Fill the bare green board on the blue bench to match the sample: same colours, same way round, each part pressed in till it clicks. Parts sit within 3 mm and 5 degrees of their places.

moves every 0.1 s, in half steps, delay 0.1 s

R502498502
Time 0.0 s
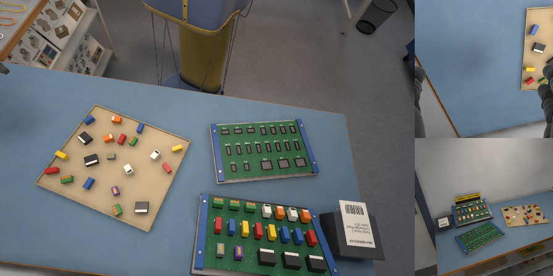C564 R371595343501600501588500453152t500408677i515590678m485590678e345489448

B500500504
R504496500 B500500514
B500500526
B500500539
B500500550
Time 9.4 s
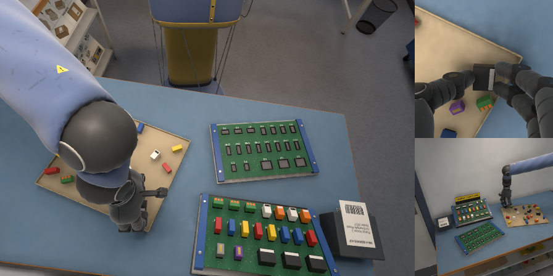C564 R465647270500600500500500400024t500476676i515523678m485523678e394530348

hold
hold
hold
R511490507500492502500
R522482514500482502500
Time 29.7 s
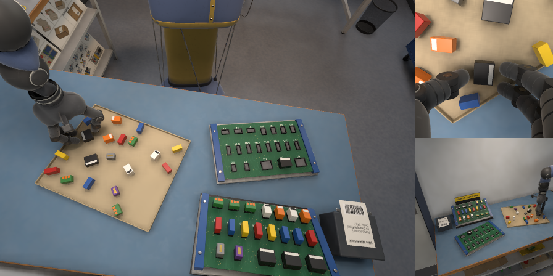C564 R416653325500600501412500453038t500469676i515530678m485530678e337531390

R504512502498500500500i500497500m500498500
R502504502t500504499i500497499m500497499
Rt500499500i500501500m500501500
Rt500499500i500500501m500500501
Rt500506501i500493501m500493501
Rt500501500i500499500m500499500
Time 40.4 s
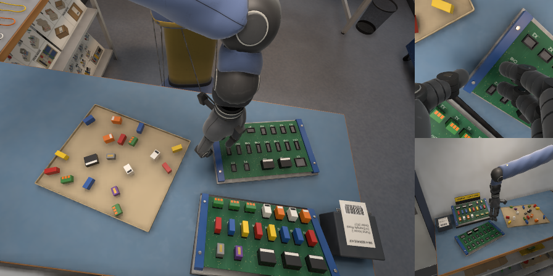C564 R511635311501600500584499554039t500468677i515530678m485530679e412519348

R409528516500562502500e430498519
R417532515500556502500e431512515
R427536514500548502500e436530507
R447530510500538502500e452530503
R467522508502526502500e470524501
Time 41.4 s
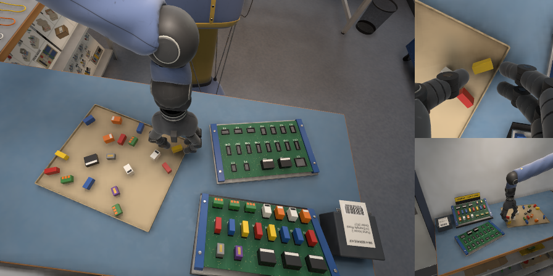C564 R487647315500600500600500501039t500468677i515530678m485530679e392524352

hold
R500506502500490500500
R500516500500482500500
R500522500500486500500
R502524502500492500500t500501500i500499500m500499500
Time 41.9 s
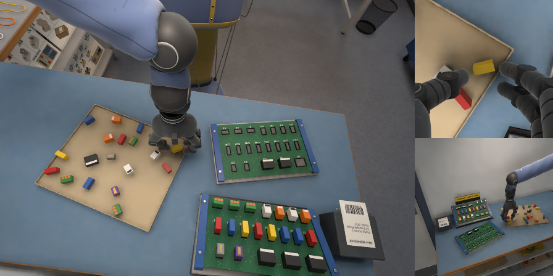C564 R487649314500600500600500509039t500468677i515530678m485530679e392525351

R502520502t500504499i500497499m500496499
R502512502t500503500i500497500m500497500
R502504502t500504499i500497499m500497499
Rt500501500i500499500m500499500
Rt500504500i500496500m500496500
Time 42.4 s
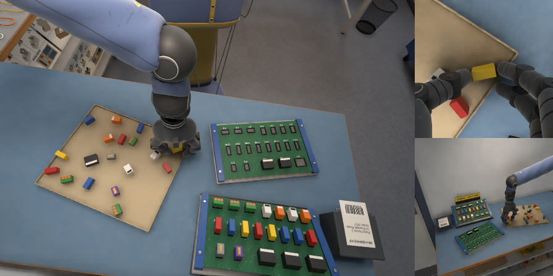C564 R487654314500600500599500511032t500472676i515527678m485527678e393528350

Rt500511500i500489500m500489500
Rt500502500i500499500m500499500
Rt500504498i500496498m500497498
Rt500511495i500490496m500494497
Rt500519492i500484494m500487495
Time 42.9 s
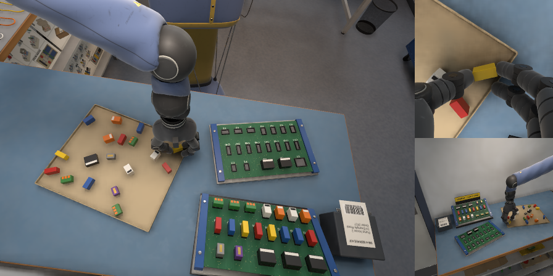C564 R487654314500600500599500511023t500477676i515525678m485520677e393528350

Rt500517493m500490496
R500494502t500516494i500481494m500492498
R500488502i500479494
R502474504i500478493e503484506
R502462504i500477492
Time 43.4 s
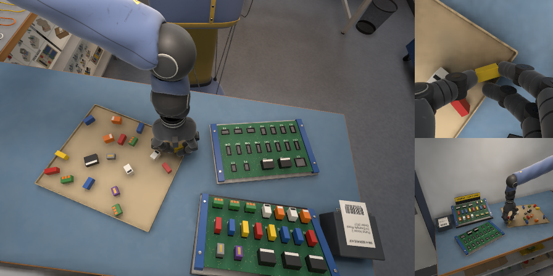C564 R487652314500600500599500511014t500481674i515527679m485508673e392528350

R502460502
R502470502
R502482502
hold
hold
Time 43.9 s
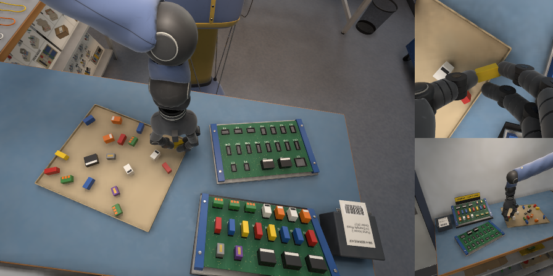C564 R487645314500600500599500511014t500481674i515527679m485508673e392523352

R510490503500496502500
R524482503500490500500i500476492m500499500
R545474503500480500500
R565468505500472500500e551480491
R585464505502464498500e567476489
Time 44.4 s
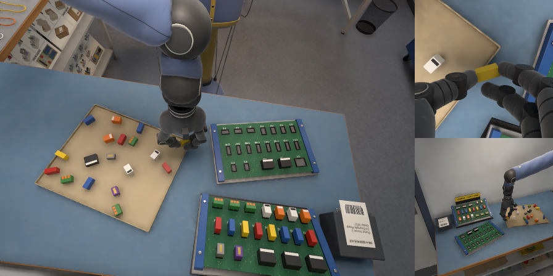C564 R494641315500600500597500523014t500481675i515527679m485507673e397521351

R597466506502458498500e577478488
R603472505502454498500e585484487
R603480507502454498500e587490487
R601488506502454498500e589492489
R601496506502454498500e593496490
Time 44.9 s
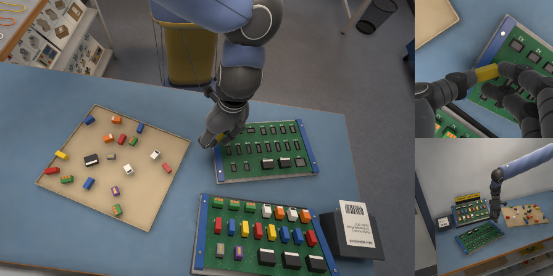C564 R524634315501600503577497564013t500481675i515527679m485507673e425514348

R601502507504456498500e596502492
R601508507504456498500e600506496
R601514506502454498500t500513496i500475491e604510497
R599520506502456498500e604514499
R589522507502462498500
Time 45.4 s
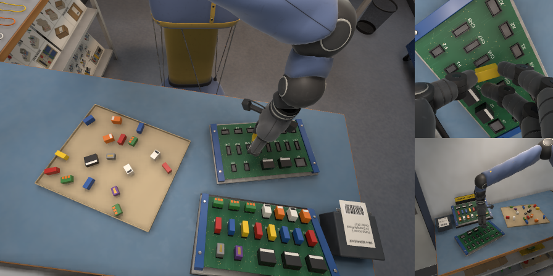C564 R549637316500600508546493589014t500480675i515526679m485507673e449514347

R571520507500468498500t500515494m500499499
R549516505500478498500
R528510503500488500500
R512504503
R504498502498498498500
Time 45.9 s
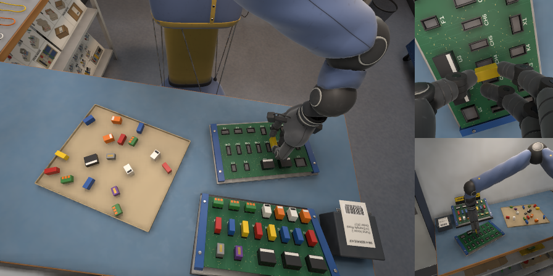C564 R564642317499600509525491597013t500480676i515526679m485506672e468517348

hold
hold
R500508504
R498520504500498500500
R498524504
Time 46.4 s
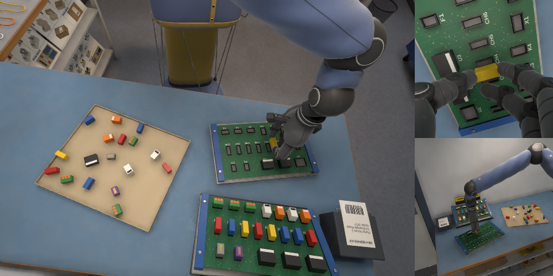C564 R564644317500600509523492597013t500480675i515526679m485506672e467518347

R500524504
R500522502
R500520502
R502518502
R502520504t500514496i500474491m500500501
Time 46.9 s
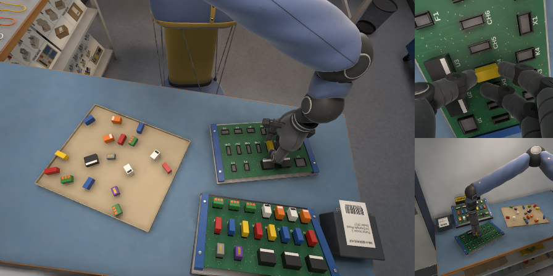C564 R564649317500600509523492597013t500481675i515526678m485506672e468521346

R500522504
R500516502t500517493i500478494
R500502502e504500502
R500488504
R502488504
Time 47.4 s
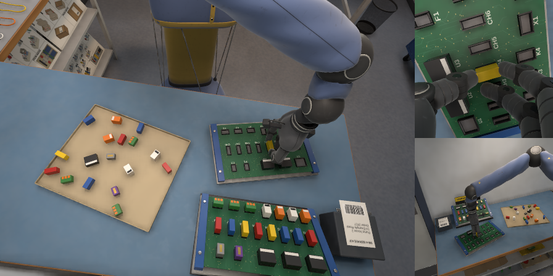C564 R564649317499600509523492597013t500481675i515527679m485506673e468521346

hold
hold
R502494504t500509497i500488497
R502498504t500501500i500499500
R503498508t500499500i500502500m500501500
R503498512t500498499i500503499m500503500
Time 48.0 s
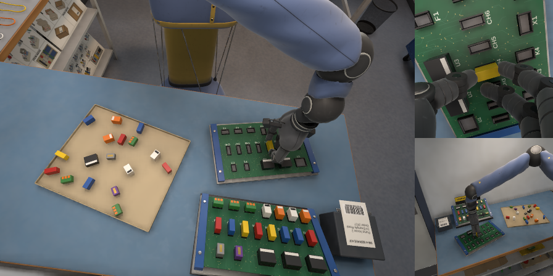C564 R564649317500600509523492597014t500480676i515527680m485506673e468521346

Rt500498499i500504500m500505501
Rt500496499i500505500m500512502
Rt500496500i500500499m500515503
Rt500495500i500497499m500514503
Rm500510502
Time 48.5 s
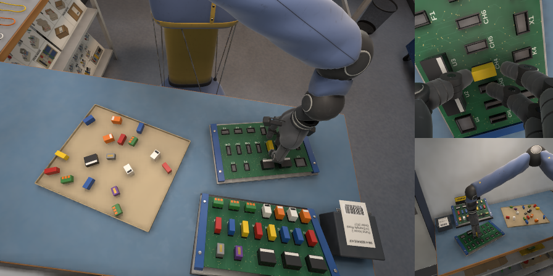C564 R564649318500600508523492597029t500473676i515532679m485517675e468521346

R502492502t500499501m500506502
R502484502
R502476504
R500468502t500498500i500502500m500503500
R492462501m500503500
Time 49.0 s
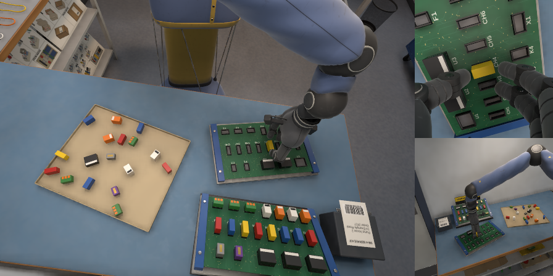C564 R564646319500600509523492597035t500471677i515528678m485527678e467519347

R482460498500502502500
R465460492500504500500
R448464487500506500500e454476505
R430470485500506500500
R418476482498508500500
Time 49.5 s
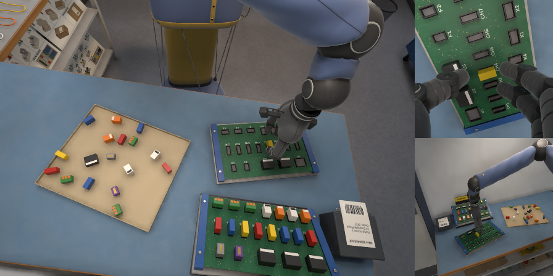C564 R554636316500600508526492596039t500468677i515530678m485530678e455511349

R407486480498508500500
R405492478498508502500
R407494478498508502500e428494504
R407496480498508502500e428494506
R403498480498508502500e424498506
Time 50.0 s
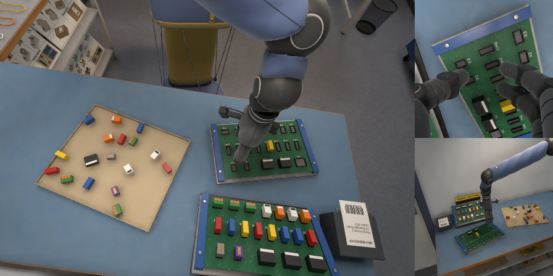C564 R531633310501600506533494594039t500468677i515530678m485530678e436509350

R405498478500508500500e424502508
R403498478500508500500e427502510
R405496478498510502500
R405496478498510502500
R405498480498508502500
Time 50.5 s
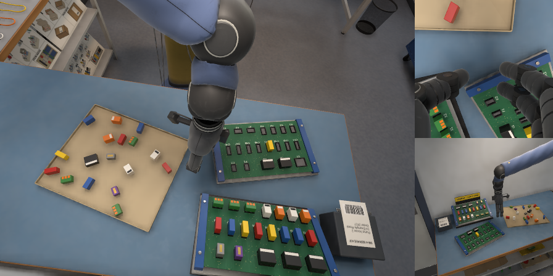C564 R503633304501600505541495591039t500468677i515530678m485530678e414508353

R405498480498508502500e436502519
R405498478498508502500e438500521
R407496478496508502500e438506519
R405500478498508502500e429528513
R405508480498508502500e425544510
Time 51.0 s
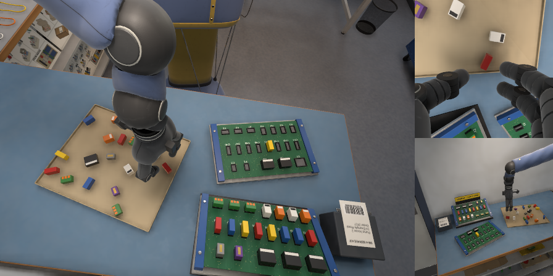C564 R476633297501600503548497588039t500468677i515530678m485530678e394508359

R403514478498508502500e431540511
R405516478498508502500e443524516
R407522480498508502500e450520517
R409526479496508502500e451526515
R411528479496508502500e453528515
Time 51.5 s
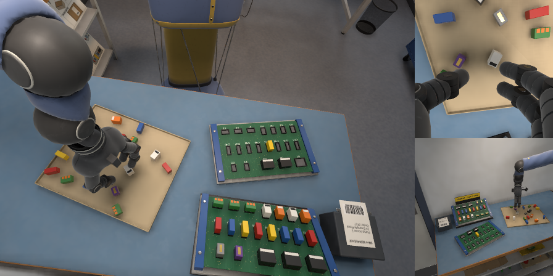C564 R446639290501600502555498583039t500468677i515530678m485530678e372518365

R422526482498508502500e463526510
R436522487498506502500e464536506
R457518492498504502500e470540501
R474512497e478534500
R490502499
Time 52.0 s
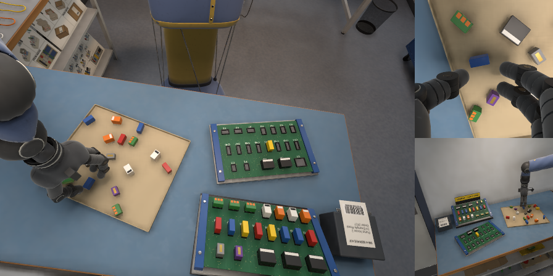C564 R428646286500600500560500580039t500468677i515530678m485530678e363526367

hold
hold
hold
hold
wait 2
R502494502
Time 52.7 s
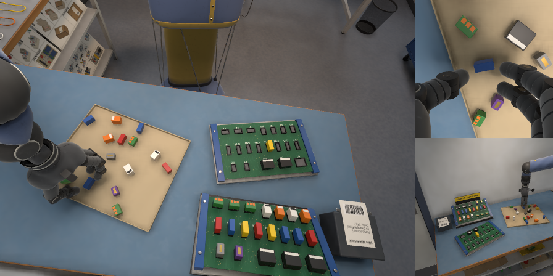C564 R427646286500600500560500580039t500468677i515530678m485530678e363526367

hold
hold
hold
R502508502500504500500
R502518504
R500524504500502500500
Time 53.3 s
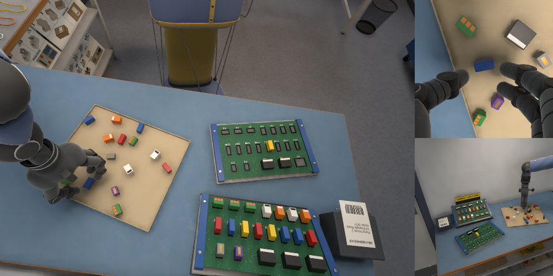C564 R427647286500600500561500579039t500468677i515530678m485530678e363527367

R500524502t500503500i500497500m500498500
R502520502t500504499i500497499
R502512504t500502500i500497500m500498500
R502504504t500504499i500496499m500497499
Rt500499500i500501500m500501500
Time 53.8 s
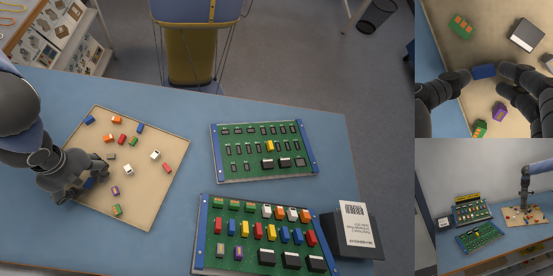C564 R427654286500600500562500579034t500471676i515528678m485528678e363530366

Rt500500501i500501500m500500501
Rt500507501i500492501m500493501
Rt500511500i500489500m500489500
Rt500505500i500496500m500496500
Rt500506497i500495497m500497498
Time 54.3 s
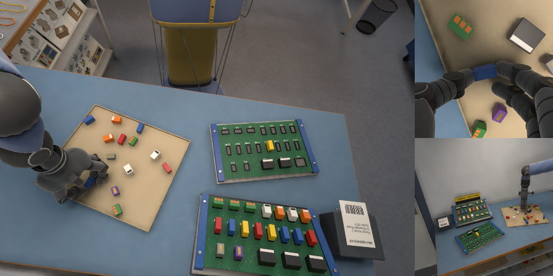C564 R427654286500600500562500579023t500476678i515524679m485520678e363530366

Rt500513493i500489494m500493496
Rt500519491i500484493m500488494
R502494502t500516493i500483494m500491496
R502490502t500515494i500479493m500494498
R502480502t500514495i500478493
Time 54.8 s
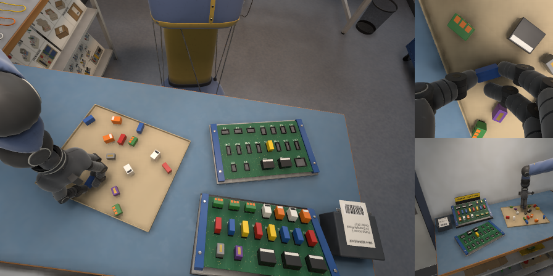C564 R427653286500600500562500579015t500481674i515527678m485510673e363530366

R502468502
R502462502
R502464502
R500474502500502500500e500490504
R500486502i500477492m500499500
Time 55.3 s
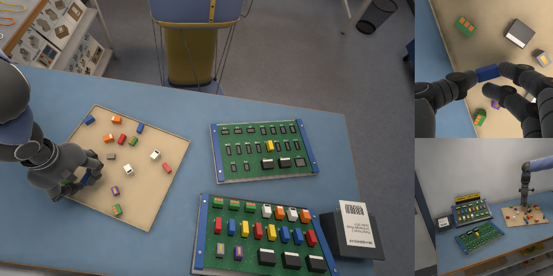C564 R427645286500600500562500578014t500481675i515527678m485508673e362527368

R502494502500500500500
hold
hold
R511490507
R525482509500498500500
R545472511500496500500
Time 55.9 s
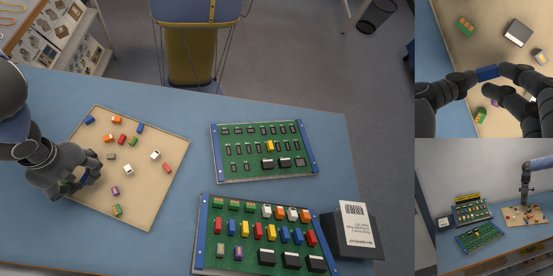C564 R428645286500600500562500578014t500481675i515527678m485507673e363526368

R566466515502494500500
R585464521502492500500e546478479
R597464524502492500500e556474476
R601470526502492500500e558482474
R603480523502492500500e559490472
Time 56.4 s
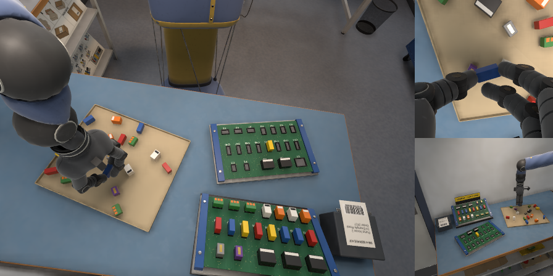C564 R447636290500600501557499582014t500481675i515527678m485507673e373520363

R601490524502492500500e561496469
R603494525502490498500e563500469
R603498525502490498500t500513496i500476492e563500471
R603498525502492500500e567502471
R603496525502492500500e572502472
